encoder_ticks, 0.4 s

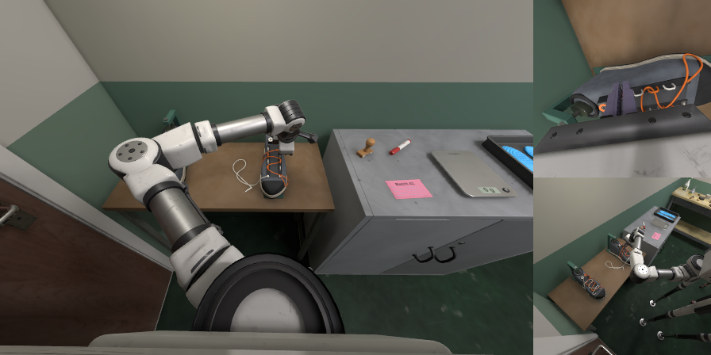R joints -51 96 88 116 107 79 22, 773 -57 135, 43 0 -90, -90 0 -43, 5. Torso joints 615. Base. Camera 246 1 601, 63 1 -77, 1 -100 0
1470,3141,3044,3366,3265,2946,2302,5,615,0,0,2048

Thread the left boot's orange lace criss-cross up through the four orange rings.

1507,3146,3041,3353,3256,2962,2263,0,615,0,0,2048
